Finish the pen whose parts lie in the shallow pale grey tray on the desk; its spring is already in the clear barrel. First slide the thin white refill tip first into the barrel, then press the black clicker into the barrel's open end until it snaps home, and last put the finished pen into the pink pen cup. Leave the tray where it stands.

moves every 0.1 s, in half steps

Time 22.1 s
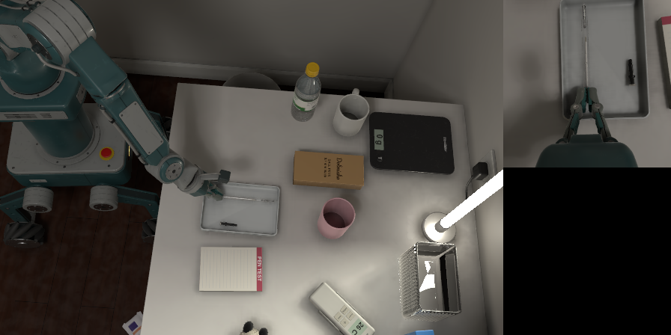C567 R487804364556583497494500400002

R504498500
hold
hold
hold
R498496502500500500510
R498496502500500500504
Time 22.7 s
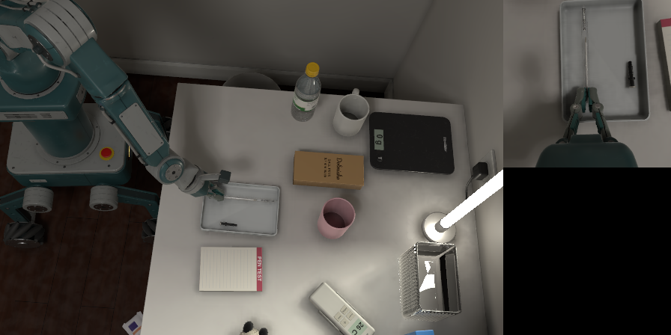C567 R487804364557582497494500400003

hold
hold
hold
hold
R498498500500500504500
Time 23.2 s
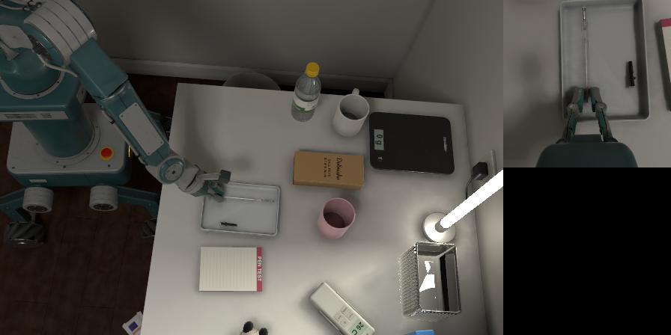C567 R487804364557582497494500400010

R496498502501500510500
R494496503501500514500
R494496501502500518500
R494498501500500520500
R494498503500502520500
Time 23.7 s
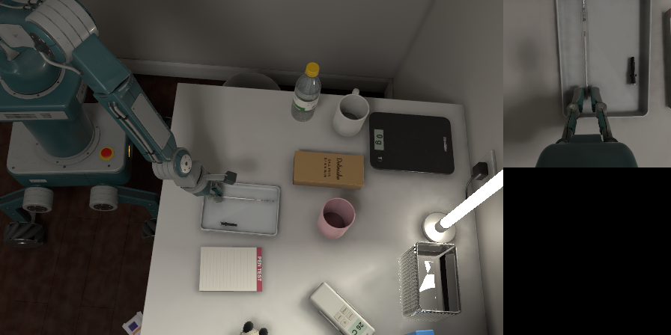C567 R486804364545589498495500400010

R492498503502502522500
R490498501502500524500
R486498501500500526500
R486498501501500530500
R486500501501502534500
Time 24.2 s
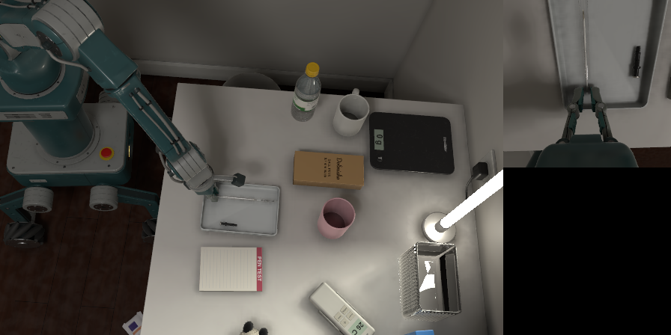C567 R484804364523597499494500400010

R484502501501502534500
R486500501502500528500
R490498501502500520500
R494498501501500512500
hold
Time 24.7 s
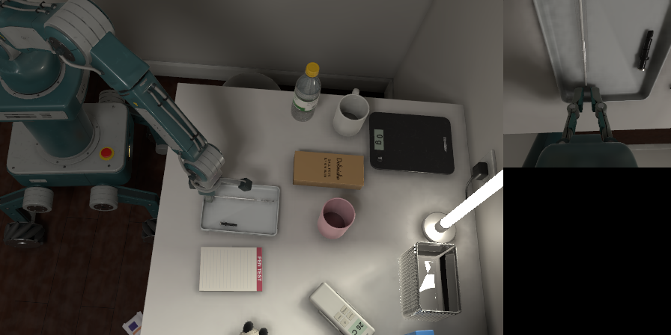C567 R481805364500600500494500400010

hold
R498498502500500500490
hold
hold
hold
hold
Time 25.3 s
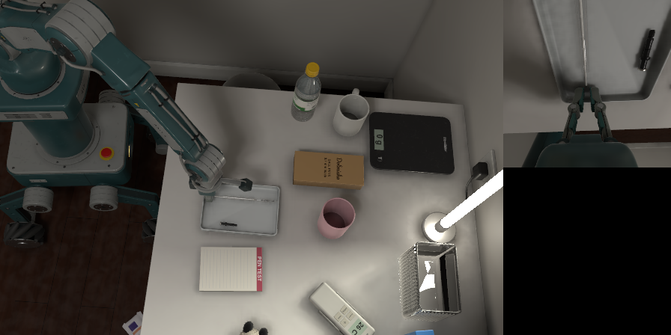C567 R481805364500600500494500400003

hold
hold
R500496500
R502496502
R506498501
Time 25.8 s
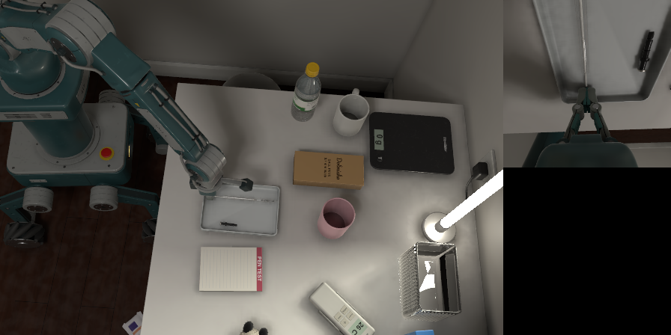C567 R482805364500600500494500400000

R512498501
R514498499
R516498499
R516496501
R518496500
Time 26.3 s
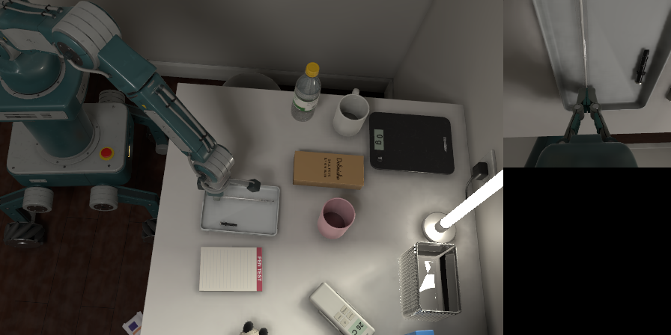C567 R486805364500600500494500400000

R514496501
R510498501
hold
R500496500
hold
hold
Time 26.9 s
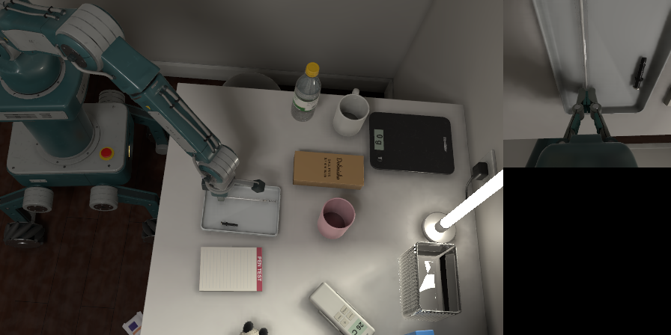C567 R489805364500600500494500400000

R498496502498500500510
R496488502
R494478499500500498500
R495474484500500496500
R497476470499500494500
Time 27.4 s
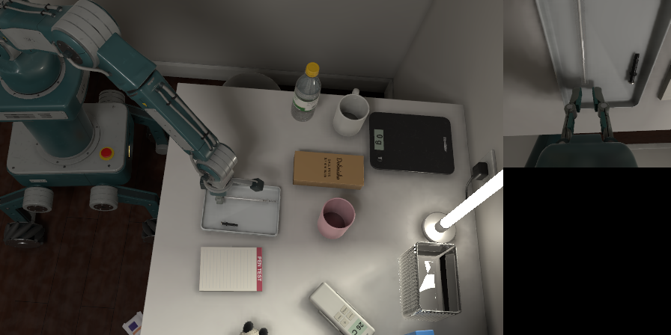C567 R488802362501600500494500400016

R502482454499500492500
R505490443499500490500
R507496445499500490500
R506496455499500492500
R503496470
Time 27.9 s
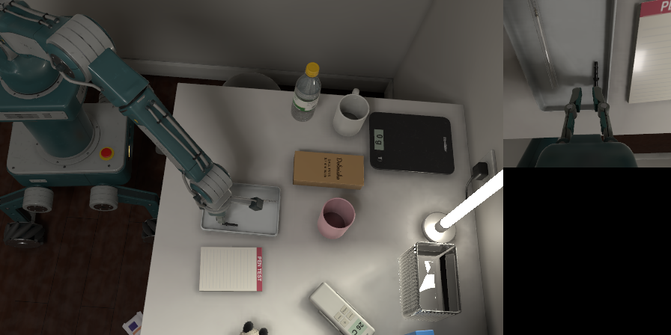C567 R490800349509600499494500400016

R500496482500500496500
hold
hold
hold
hold
R502504502500504500500
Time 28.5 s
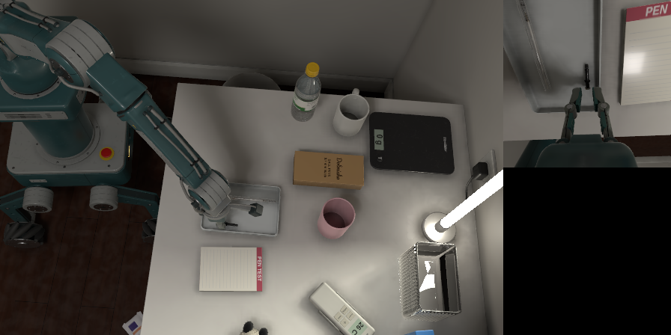C567 R490800346511599499494500400016

R504512504500506500500
R502518504
R500514502
R498512500
R498506500
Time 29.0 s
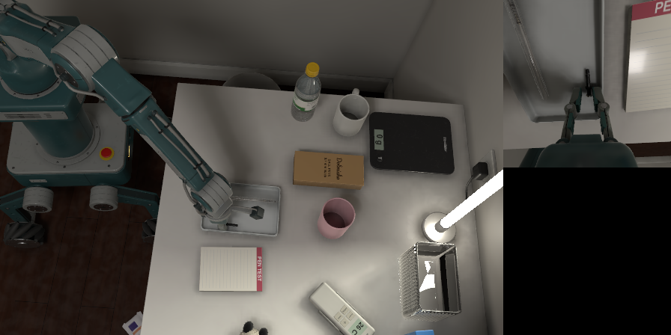C567 R491805346510599499491500400016

hold
hold
R498496502500500500484
hold
hold
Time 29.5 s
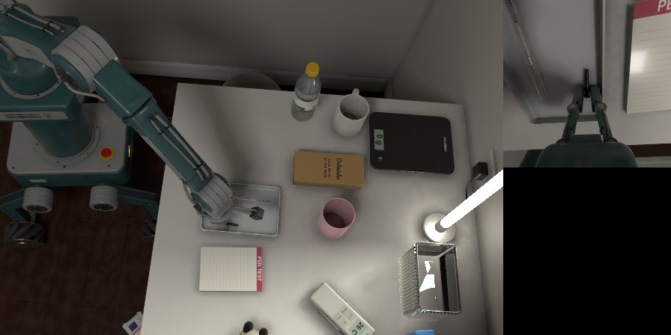C567 R491805346510599499491500400009

hold
hold
hold
R498488502
R498478502
R493470511498500504500
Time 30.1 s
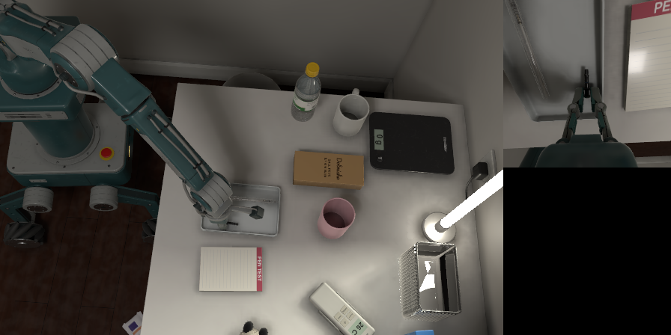C567 R491804346510599499491500400009

R486470525501500508500
R478480544501498516500
R469490557502498522500
R465496563502498524500
R467496561502498522500
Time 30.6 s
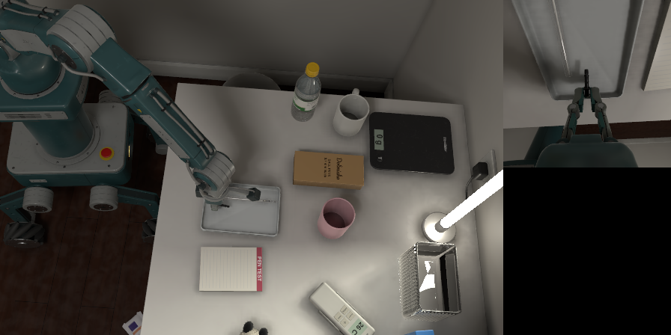C567 R484800358495600500493500400009

R478504542501498516500
R490510521501500508500
R497512508
R500508502
hold
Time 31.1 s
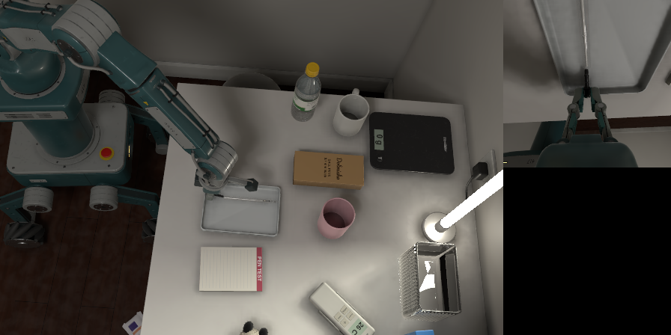C567 R482802364487599501493500400009

hold
hold
R498498502500500498500
R498500500500498496500
R498500500499498490500
R500500500499500486500
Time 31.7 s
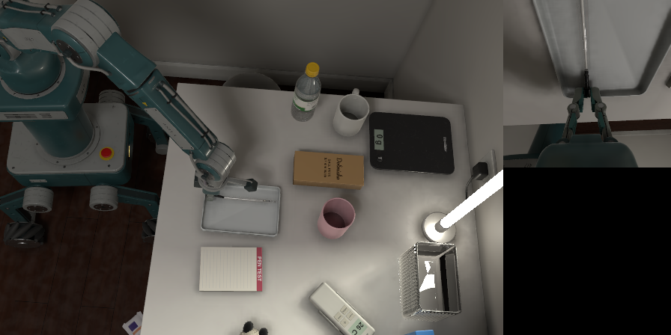C567 R482803364490599500494500400009

R500502500499500484500
R500502500501500484500
R500502502501500484500
R502502502499500484500
R504500500499500484500
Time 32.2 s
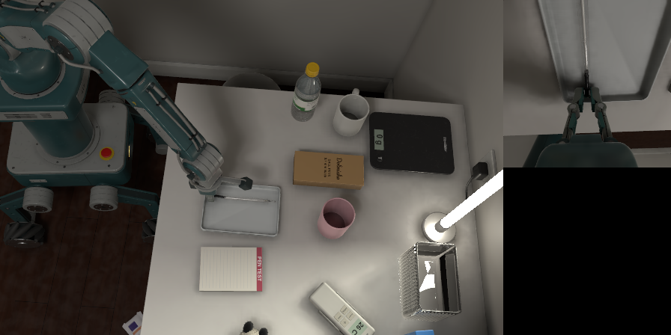C567 R483804364506600500494500400009

R504500500499500486500
R506498499499500490500
R510498501499500492500
R514498501
R514498501500500496500
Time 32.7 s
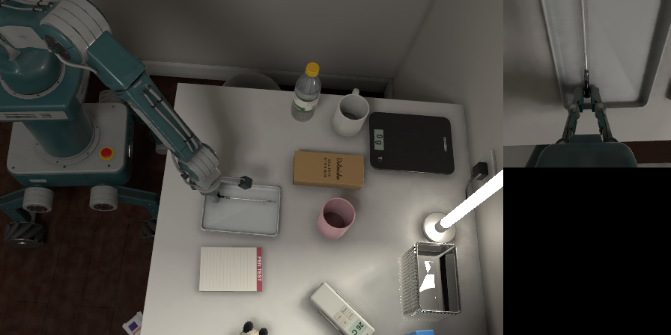C567 R485805364515599499494500400009

R510496501
R506496499
R502496500
hold
R500496502
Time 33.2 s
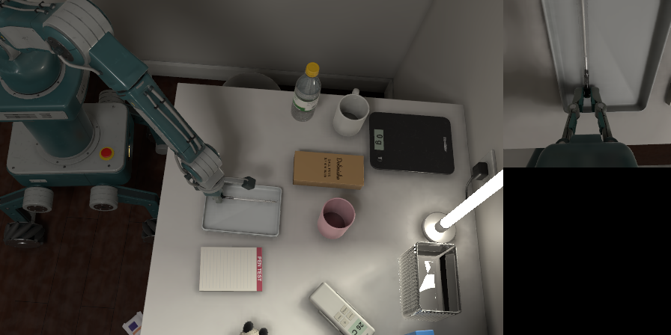C567 R487805364516599499494500400009

hold
hold
hold
hold
R498492496496496502500
R499488490490492505500
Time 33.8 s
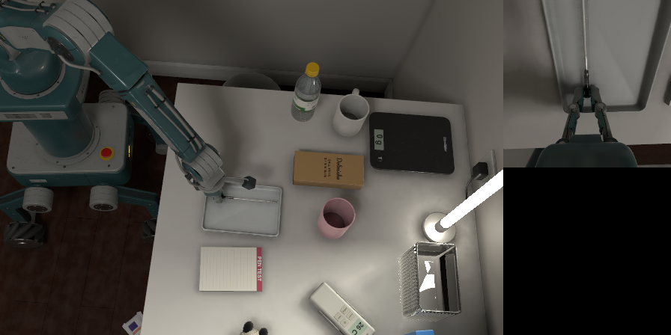C567 R487805363515599498495499400009

R500484482485486509500
R500482478481480514500
R502478476479478514500
R504476476477476514500
R506474477475476516500
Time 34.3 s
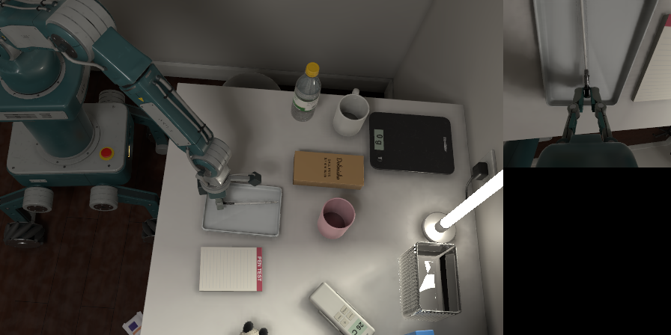C567 R488801358506599485512484402009

R510472479475476516500
R510472479475476516500
R510472481477476516500
R515472483477476516500
R515470485475476516500
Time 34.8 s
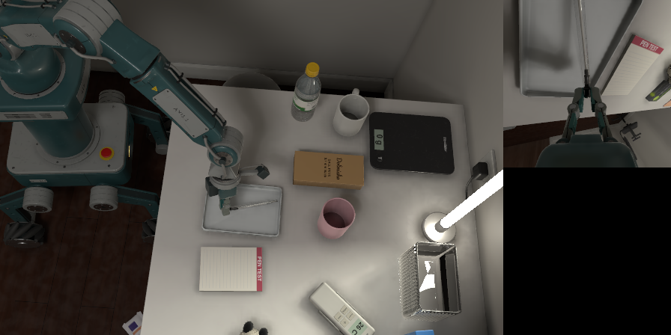C567 R492793351497593462540466415009

R515470487475476516500
R519470488475474514500
R519472490477476514500
R520472494477476516500
R522472496475476516500
